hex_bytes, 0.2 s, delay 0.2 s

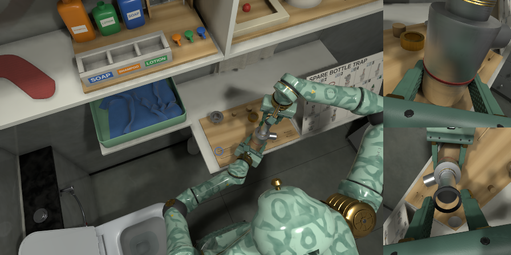R 293 848 438, 0 100 0, -95 0 30, 39. L 290 1053 435, 56 24 80, 82 0 -57, 61. Base. Camera 1898, -1 90 43, 100 1 0

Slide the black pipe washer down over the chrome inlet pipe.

8037FE8657EC7F27FFAED800800800800800800876800800800
